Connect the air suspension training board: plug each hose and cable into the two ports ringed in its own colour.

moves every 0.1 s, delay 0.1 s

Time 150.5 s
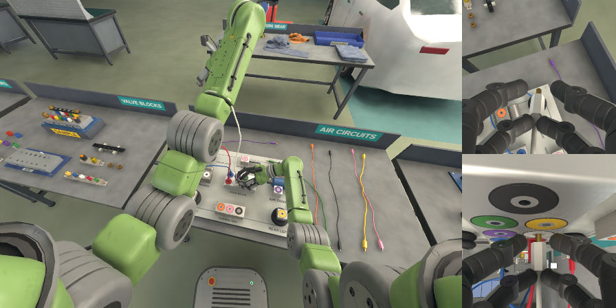C553 R510683350415553505494501400019t518482647i518518647m482509646r482490646e552636272 L478583393452582532556500583019t518517647i518482647m482488647r482505644e480566310

R499499499500500497500m500507501r500494501
R499498499500500493500m500500501r500500501
R499497499499500489500m500497500r500502500
R498495499499500485500r500503500
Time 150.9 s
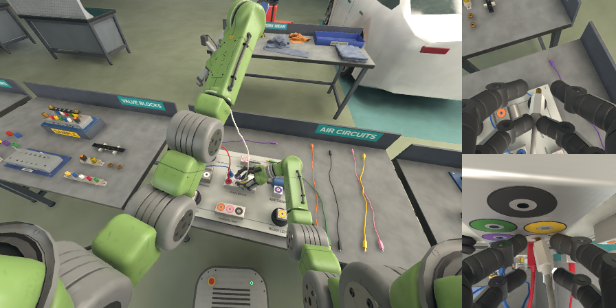C553 R510683350418557505495501400019t518482647i518518647m482521647r482480647e551636271 L478583393452582532556500583019t518517647i518482647m482488647r482505644e480566309

R498494499499500482500
R498495499499500480500
R498495500499500480500m500499500
R498495500499500482500
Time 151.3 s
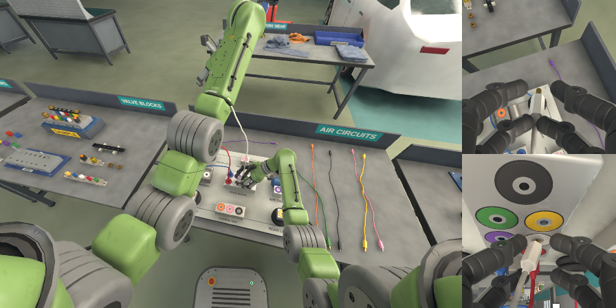C553 R510682350435576504494500400020t518482647i518518647m482518647r482482647e548634270 L478583393452582532556500583019t518517647i518482647m482488647r482505644e480566309

R498496499499500487500
R498497499500500493500
hold
hold
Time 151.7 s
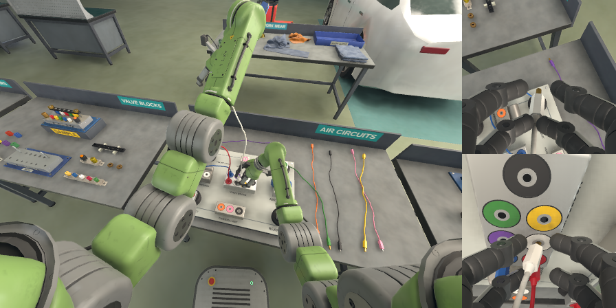C553 R510681350451587503494500400020t518482647i518518647m482518647r482483647e545632271 L478583393452582532556500583019t518517647i518482647m482488647r482505644e480566309

hold
hold
R501500502
R503500505
R506500505
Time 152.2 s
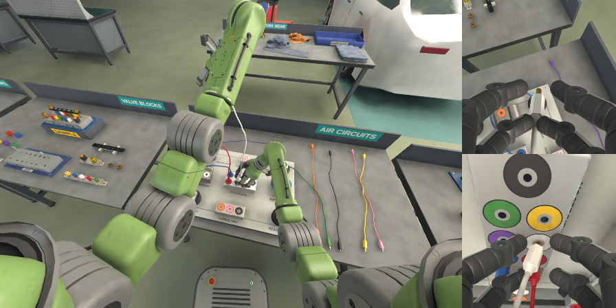C553 R510681350451587503494500400020t518482647i518518647m482518647r482483647e545632271 L478583393452582532556500583019t518517647i518482647m482488647r482505644e480566309

R507500503
R505499500
hold
hold
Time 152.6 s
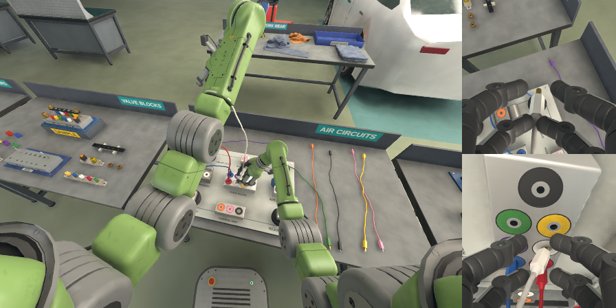C553 R512681352451587503494500400020t518482647i518518647m482518647r482483647e546632273 L478583393452582532556500583019t518517647i518482647m482488647r482505644e480566309

hold
hold
L498499498
R499499499 L494499496500499500500
R498499498 L488500494500498500500
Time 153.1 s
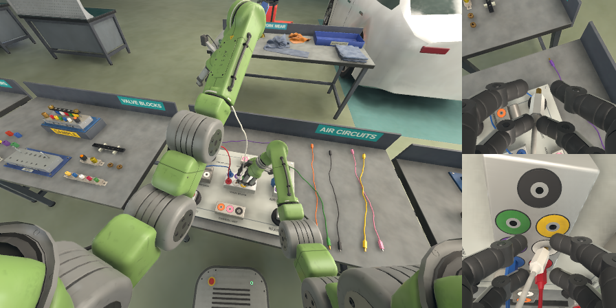C553 R512681352451587503494500400020t518482647i518518647m482518647r482483647e546632273 L478583393452582532556500583019t518517647i518482647m482488647r482505644e480566309

R497499497 L481501492500497500500
R497499497 L477500490500496500500
R496498497 L474500489500495500500
R496498497 L473500489500495500500
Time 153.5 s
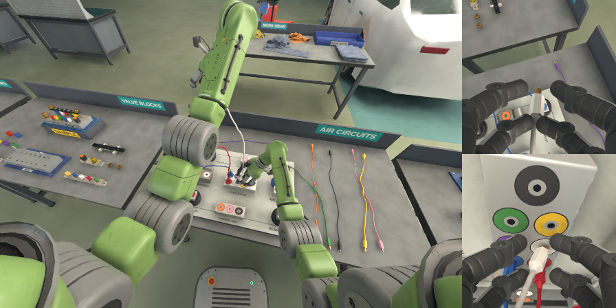C553 R512681351451587503494500400020t518482647i518518647m482518647r482483647e546632272 L471583390451581530553500585019t518517647i518482647m482488647r482505644e476569308

R497498497 L474501489500495500500
R497498497 L476501490500495500500
L480500492500496500500
R498499498 L484500493499497500500
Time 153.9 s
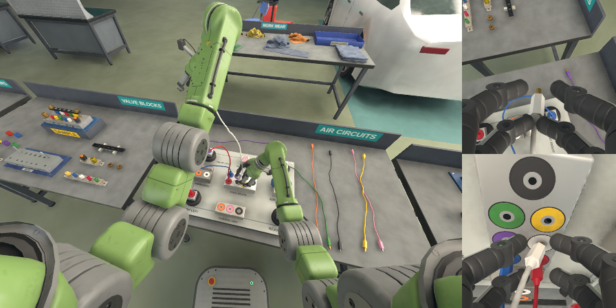C553 R510681351451587503494500400020t518482647i518518647m482518647r482483647e546632272 L461584386449582527547500588019t518517647i518482647m482488647r482505644e471571306

L492500495
L497499497500499500500
hold
hold
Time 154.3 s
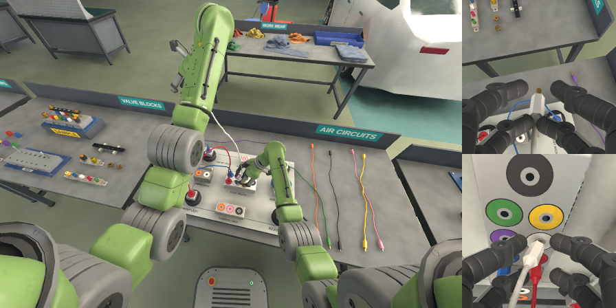C553 R510681350451587503494500400020t518482647i518518647m482518647r482483647e546632271 L456584385448582525544500590019t518517647i518482647m482488647r482505644e469572305

hold
hold
L500500499
L501500499
L501499499
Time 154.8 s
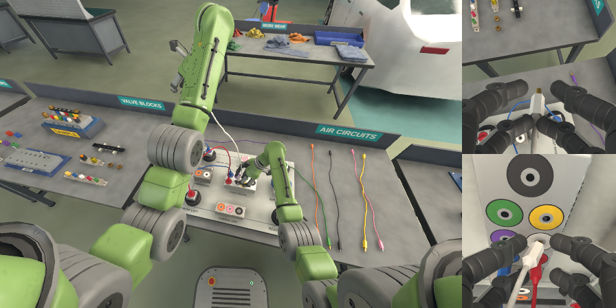C553 R510681351451587503494500400020t518482647i518518647m482518647r482483647e545632271 L456584385448582525544500590019t518517647i518482647m482488647r482505644e469572305

hold
hold
hold
R501501500498495505500
R502502502497491510500
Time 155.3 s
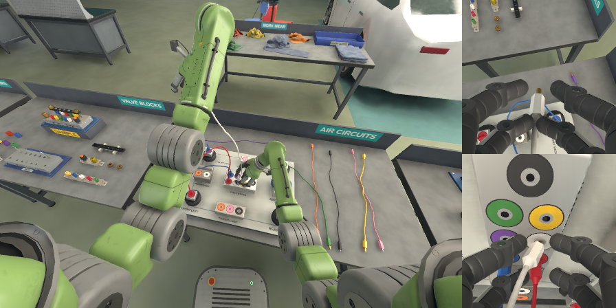C553 R510681351451587503494500400020t518482647i518518647m482518647r482483647e545632271 L457584385448582525544500590019t518517647i518482647m482488647r482505644e469572305

R504504505495488514500
R506505506494487515500
R508504505494488514500
R509503504495490512500
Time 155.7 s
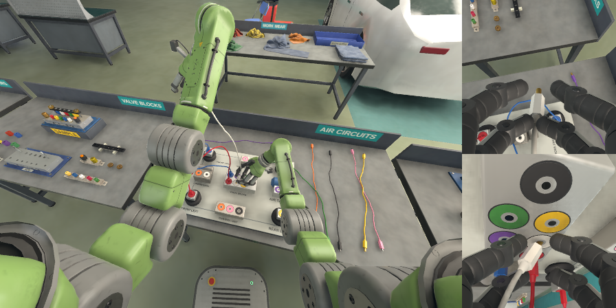C553 R511682352437576488511494401020t518482647i518518647m482518647r482483647e549628282 L457584385448582525544500590019t518517647i518482647m482488647r482505644e469572306

R508502502497494507500
R505500500
hold
hold
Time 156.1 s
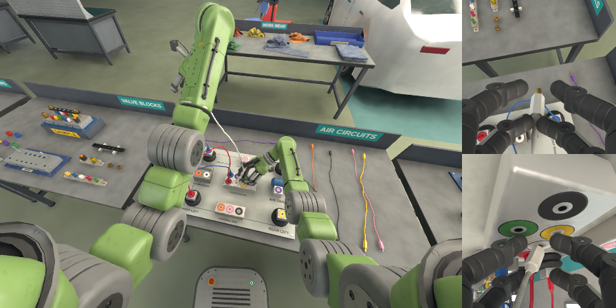C553 R514683353430568478521491403019t518482647i518518647m482518647r482483647e552623291 L457584385448582525544500590019t518517647i518482647m482488647r482505644e469572305

R500500498
hold
hold
hold
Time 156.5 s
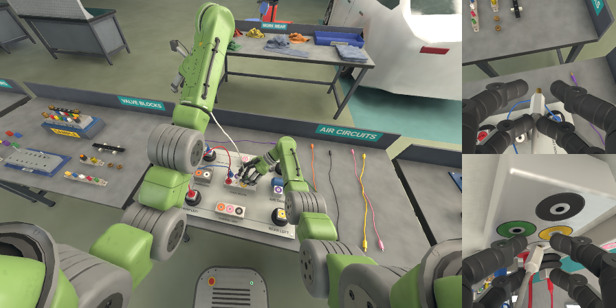C553 R514683353430568478521491403019t518483647i518518647m482518647r482482647e552623291 L457584385448582525544500590019t518517647i518482647m482488647r482505644e469572305

R500499499501500499500t500497500i500503500m500503500r500497500 L499498494
R500498499503500499500t500491500i500507500m500507500r500492499 L498496490501500501500
R500498498504500499500t501490500r500491499 L497495486501500502500
R500497498504500498500t500494500r500495500 L497494484501500502500
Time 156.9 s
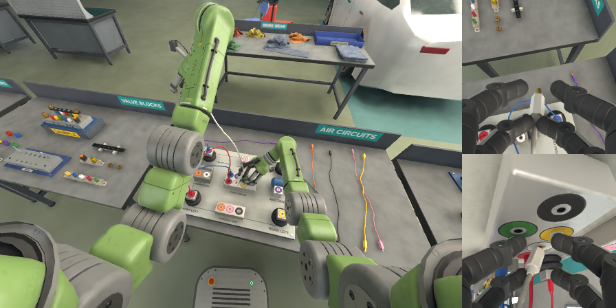C553 R514683353431569480521492403024t518480647i518520647m482520647r482480647e552624290 L456583383448581526544500590019t518517647i518482647m482488647r482505644e469572304

R500497499504500498500t500499500 L497494484501500502500e499500490
R500496500505500498500t500502500 L497495484e499500490
R500498499504500498500 L497496486500500502500e499501492
R500498499503500499500 L498496489e500501495
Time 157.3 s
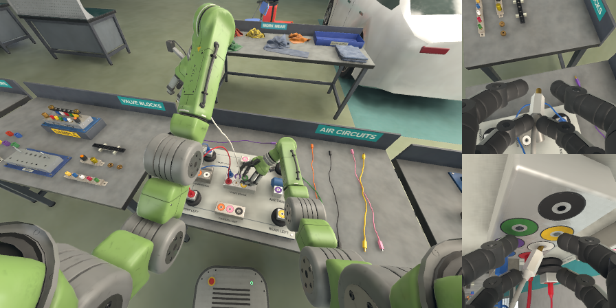C553 R515683353432572484521498402034t518474647i518525647m482524647r482475647e551626287 L455581378446579527544500590019t518517647i518482647m482488647r482505644e469574299

L499497493e500500498
L499499497e500500501
Le500500502
hold
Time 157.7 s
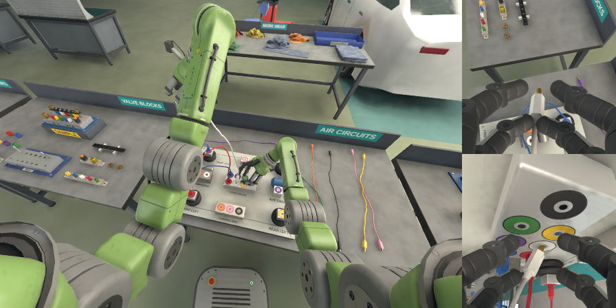C553 R515683354433573486521500402033t519476647i518525647m482524647r482475647e551627286 L455580375445579527544500590019t518517647i518482647m482488647r482505644e469574297

hold
R498499501496500499500
R496500504492500498500
R494500506490500497500
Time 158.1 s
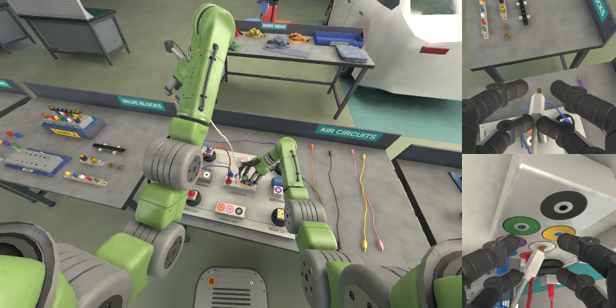C553 R515683354433573484521498402033t519476647i518525647m482524647r482475647e551626287 L455580375444579527544500590019t518517647i518482647m482488647r482505644e468574297

R493500505489500497500
R494499503490500497500
R495498500493500498500
hold
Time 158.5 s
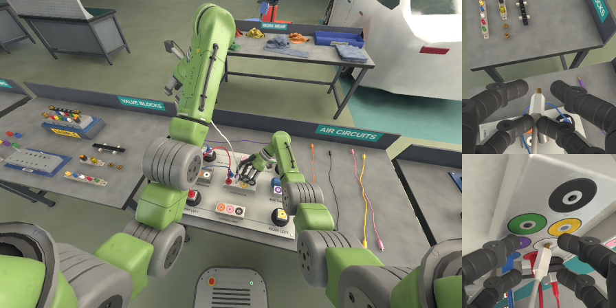C553 R512683356436572473521482404033t519476647i518525647m482524647r482475647e550618297 L455581375444579527544500590019t518517647i518482647m482488647r482505644e468574297

hold
hold
hold
Rm500492500r500509500
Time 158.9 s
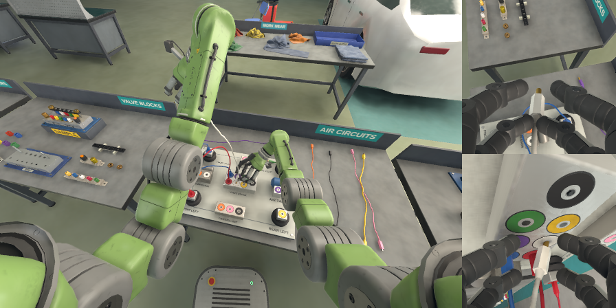C553 R512683356437572471521479404033t519476647i518525647m482524647r482475647e549617299 L455580375444579527544500590019t518517647i518482647m482488647r482505644e468574297

Rm500482497r500518497
Rt500499500m500482497r500518497
Rm500484497r500516497
Rm500489497r500511497
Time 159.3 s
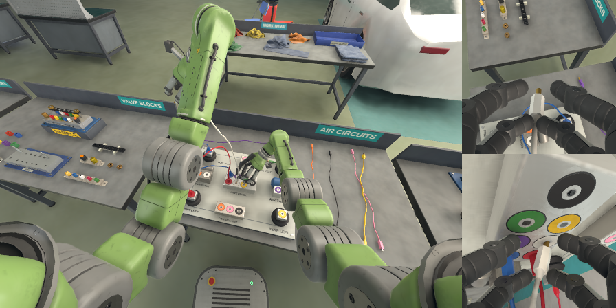C553 R512683356437572471521480404033t519476647i518525647m482512645r482488645e549617299 L455581375444579527544500590019t518517647i518482647m482488647r482505644e469574297

Rm500483494r500517494
Rm500480492
Rm500478490
Rm500477487
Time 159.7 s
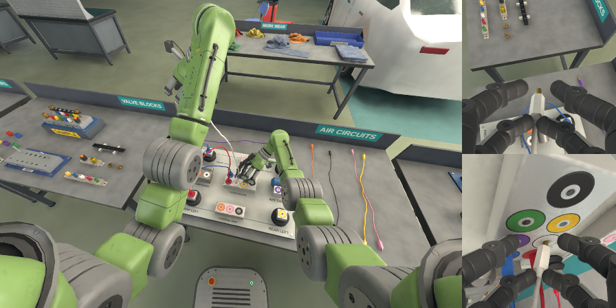C553 R512682356436572471521480404034t519475647i518525647m482510646r482490646e549617299 L455580375444579527544500590019t518517647i518482647m482488647r482505644e468574297

Rm500477487
hold
hold
R499500497502501498500 L500500498
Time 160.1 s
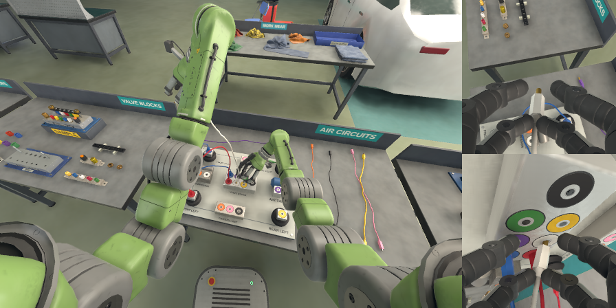C553 R512682356436571471521479404034t519475647i518525647m482509646r482490647e549617300 L455580375444579527544500590019t518517647i518482647m482488647r482505644e468574297

R498498495505502496500 L500502498
R496497493507503494500 L501503498
R496496491509504492500 L501504498
R495496490510505491500 L501504498
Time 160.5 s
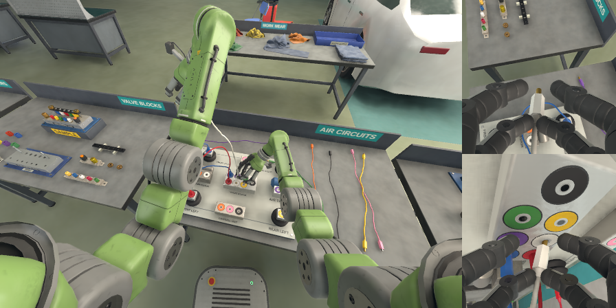C553 R511682355440577478517485403034t519475647i518525647m482509646r482490647e548621293 L455581375444579527544500590019t518517647i518482647m482488647r482505644e468575297

R495497489510506491500 L501505498
R495498490509506491500 L501505498
R496499491507505492500 L502505498
R497500494505503494500 L502505498
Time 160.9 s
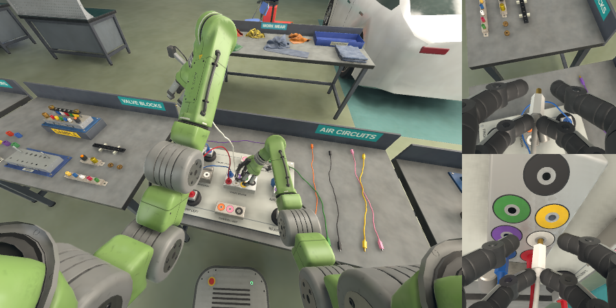C553 R510680352450586494507497400034t519475647i518525647m482508646r482490647e546628280 L456584375444579527544500590019t518517647i518482647m482488647r482505644e469576297

R498502496 L502505498
R499503498501501499500m500493496 L501504498
R500504498m500488494 L501502499
R500504498500500499500m500484491
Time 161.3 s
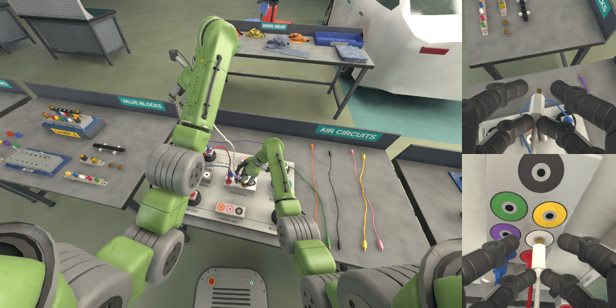C553 R509680351453588498505500400034t519475647i518525647m482509645r482491646e545630275 L456586374444579527544500590019t518517647i518482647m482488647r482505644e469578296

Rm500478488 L500500499
Rm500477487
hold
R500504498
R501508497
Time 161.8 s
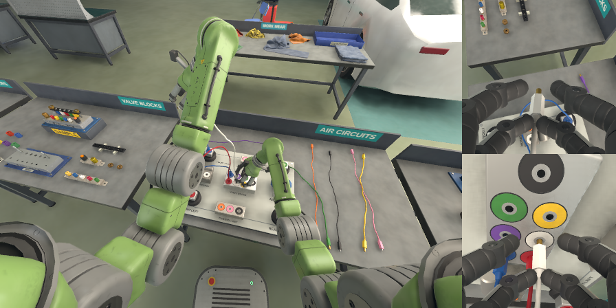C553 R510681351453588498505501400034t519475647i518525647m482509645r482491646e545630275 L456586375444579527544500590019t518517647i518482647m482488647r482505644e469578296

R501513497499500499500
R500516496
R500520494m500492497
R500523493m500487496
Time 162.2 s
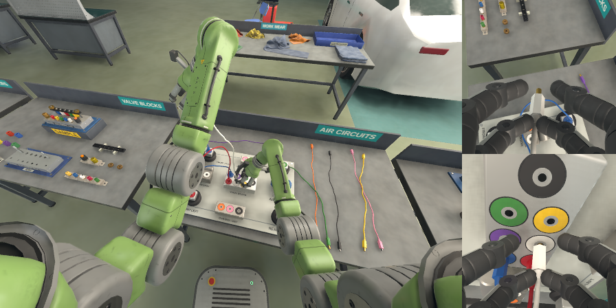C552 R509682352452588499505501400034t519475647i518525647m482509645r482490646e545630276 L456586375444579527544500590019t518517647i518482647m482488647r482505644e469578297

R500523494m500482493
Rm500482494
hold
R499522494m500482495
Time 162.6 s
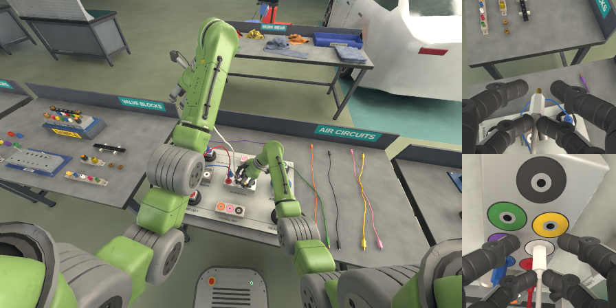C552 R510684353451587500505502400034t519475647i518525647m482509644r482491645e545631277 L456586375444579527544500590019t518517647i518482647m482488647r482505644e469579298

hold
hold
hold
R499516495
R500510496 L499501503500500500500
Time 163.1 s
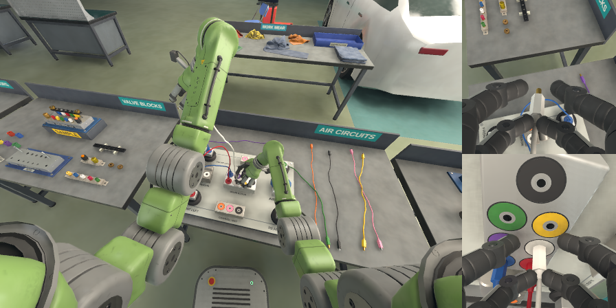C552 R510684353451587499505502400034t519475647i518525647m482509645r482491645e545631277 L456586375444579527544500590019t518517647i518482647m482488647r482505644e469579299

R500505497
R500502498
R500501498m500490495
Rm500485491
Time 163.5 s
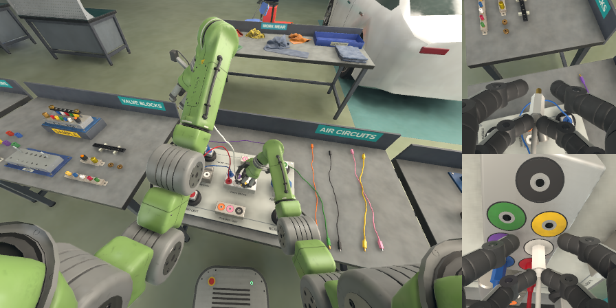C552 R510683351452588498505500400034t519475647i518525647m482509646r482490646e545630276 L456586375444579527544500590019t518517647i518482647m482488647r482505644e469578297

Rm500482490
Rm500478488
Rt500501500i500499500m500481490r500511496
Rt500505500i500494500m500502501r500499501 L499506498500500499500
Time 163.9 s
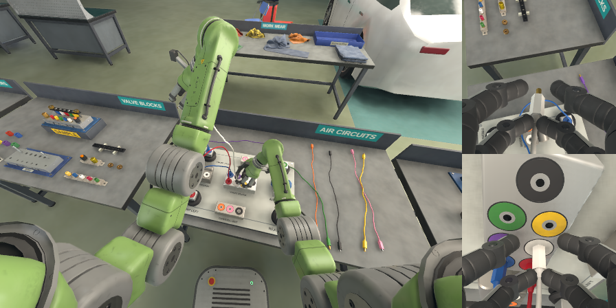C553 R510683351453588498505500400034t519475647i518525647m482509645r482491646e545630275 L456586375444579527544500590019t518517647i518482647m482488647r482505644e469578296

R500503498 L498516499499499498500
R501502498t500505500i500494500 L497531500497499495500
R501500498t500504500m500508501r500492500 L496545500496499492500
R505492498m500509500r500491499 L494555500495499490500
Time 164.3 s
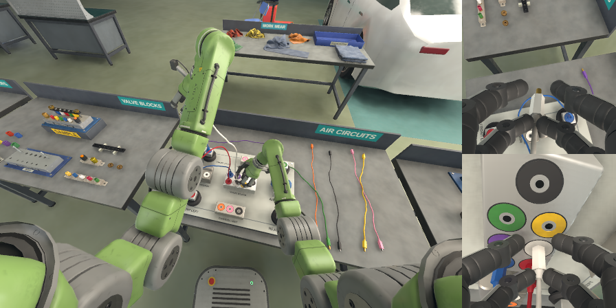C553 R510683351453588498505500400022t519481647i518519647m482511646r482489647e545630275 L456595375448582525543501590019t518517647i518482647m482488647r482505644e468581296

R511479499m500506500r500491499 L495557500494499488500
R515468500r500497500 L496556499493499487500
R516463500 L497555499493499485500
R515464500r500502500 L500550498491499482500
